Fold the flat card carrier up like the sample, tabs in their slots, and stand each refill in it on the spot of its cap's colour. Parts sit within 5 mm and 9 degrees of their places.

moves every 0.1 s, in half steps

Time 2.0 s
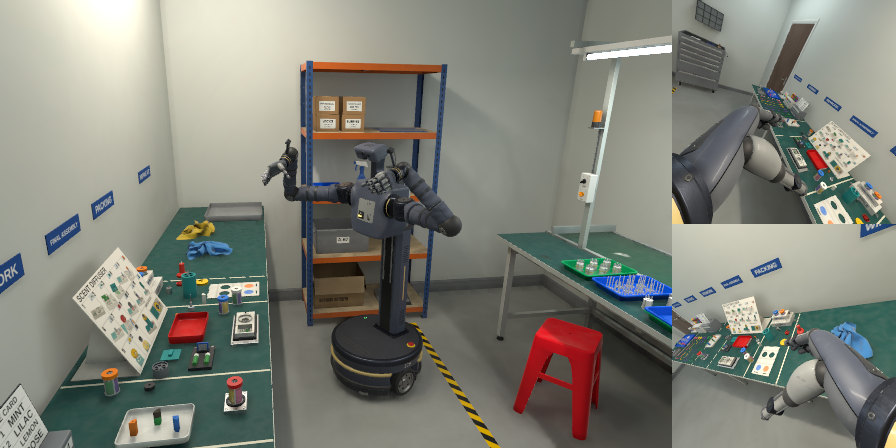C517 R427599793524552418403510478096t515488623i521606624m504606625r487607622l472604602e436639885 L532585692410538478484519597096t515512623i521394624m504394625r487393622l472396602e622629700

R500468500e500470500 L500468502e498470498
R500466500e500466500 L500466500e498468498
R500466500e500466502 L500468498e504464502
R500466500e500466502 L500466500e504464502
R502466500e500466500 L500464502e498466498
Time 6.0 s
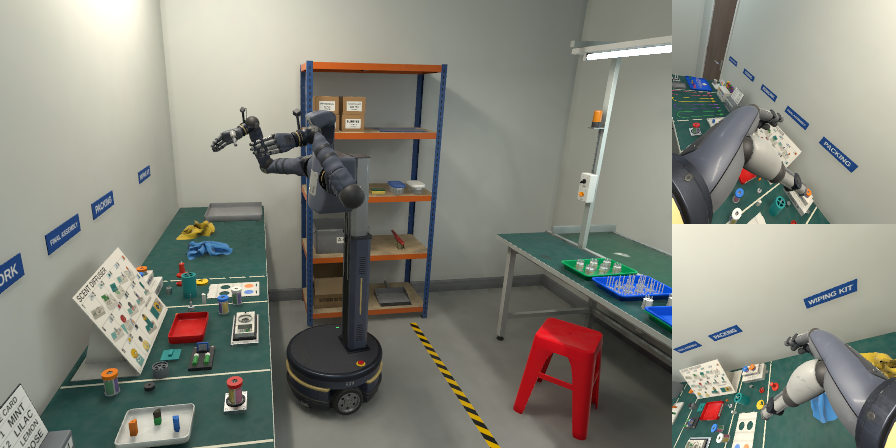C517 R359562808495552415401510512096t515488623i521606624m504606625r487607622l472604602e401600892 L424547677408538509517519597096t515512623i521394624m504394625r487393622l472396602e517589655

B518499488
R508496499 L510498499
R508496499
hold
hold
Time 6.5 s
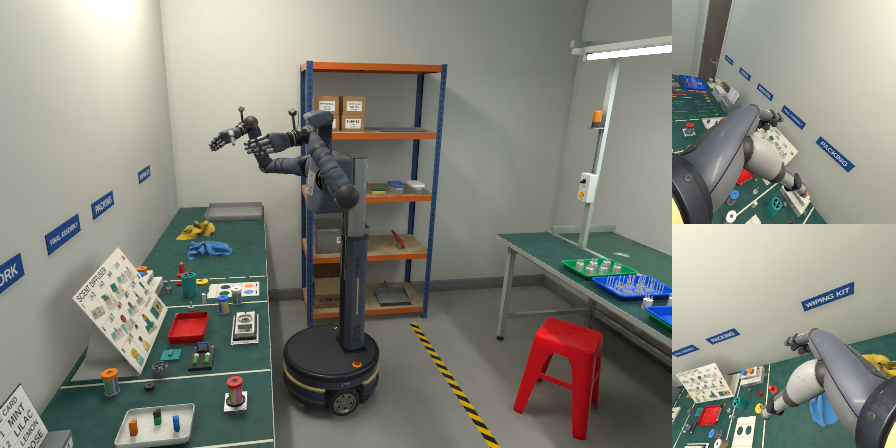C517 R358561808493552415401509513096t515488623i521606624m504606625r487607622l472604602e399600892 L422547677408537510518519596096t515512623i521394624m504394625r487393622l472396602e510589653

L494500500
hold
hold
hold
hold
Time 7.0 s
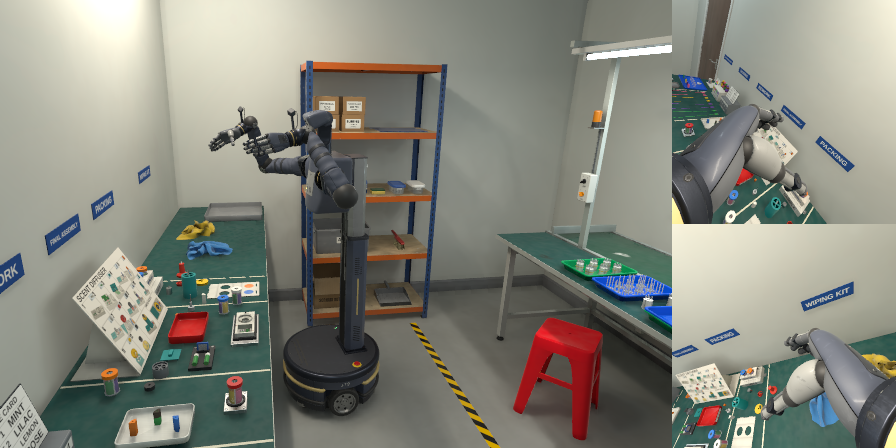C517 R357561808493552415401509513096t515488623i521606624m504606625r487607622l472604602e399600892 L421547677408537511519519596096t515512623i521394624m504394625r487393622l472396602e510589653

hold
B500500500
L496502500500500498500
L496506498498502496500
L492510497495504492500
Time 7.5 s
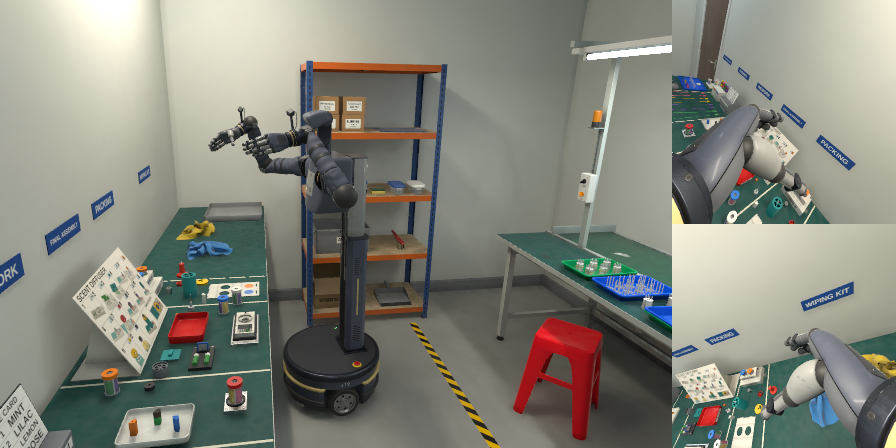C517 R357561809493552415401510513096t515488623i521606624m504606625r487607622l472604602e399600892 L420548677409540511520520596096t515512623i521394624m504394625r487393622l472396602e510589653

L488516495495506486500
L480522495493508482500
L476528496490512479500
L473534494488514475500
L471538494486518473500
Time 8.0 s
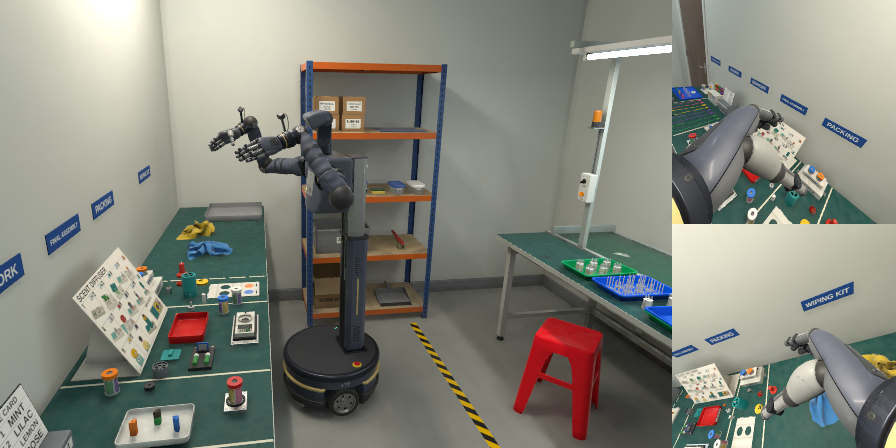C517 R357561809493552415401509513096t515488623i521606624m504606625r487607622l472604602e399600892 L414556676420558516534523591096t515512623i521394624m504394625r487393622l472396602e506590653

L467544494484520469500
L466548495484524467500
L464554497483528465500
L464560497481532465500
L466566497479536465500
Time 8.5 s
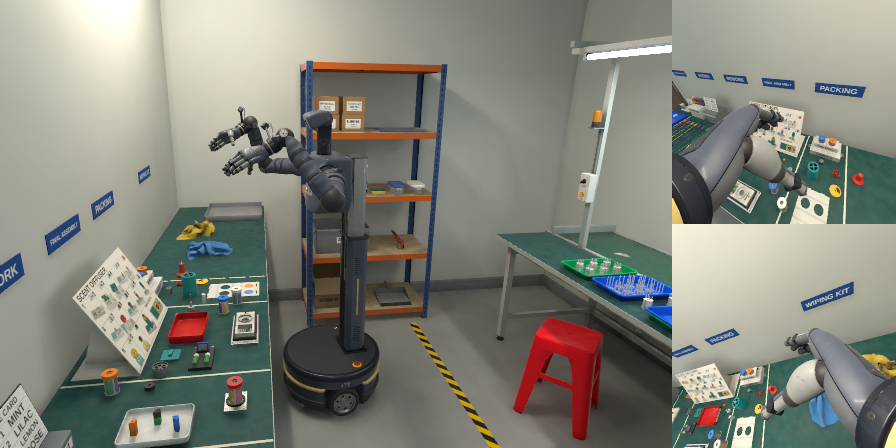C517 R357561808493552415401510514096t515488623i521606624m504606625r487607622l472604602e399600892 L405572675448583522564521574096t515512623i521394624m504394625r487393622l472396602e498593652

L468570498479540465500
L468572500480546467500
L468574500480550467500
L468578502482552469500
L470580504482554473500
